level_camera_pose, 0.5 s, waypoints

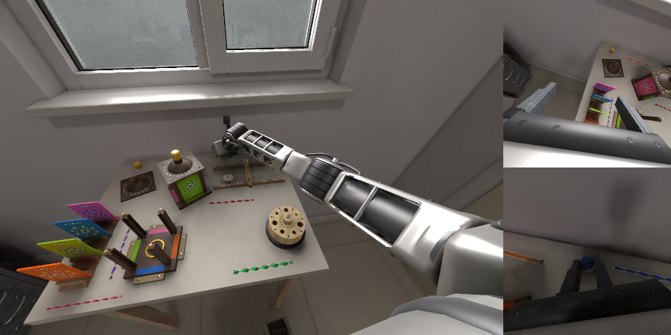R -121 435 567, -37 74 56, 83 0 55, 24. L -495 217 151, -17 77 62, 96 0 27, 110. Base. Camera 473, 0 68 73, 100 0 0
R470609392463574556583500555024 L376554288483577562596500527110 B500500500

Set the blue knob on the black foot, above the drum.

R493594353438575525538500592000
